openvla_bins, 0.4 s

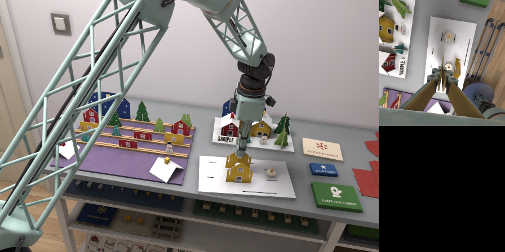R 184 87 1193, -5 82 57, -4 57 -82, 1. Camera 857, 5 -82 -57

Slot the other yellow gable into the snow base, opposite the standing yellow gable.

128 131 130 128 128 128 0
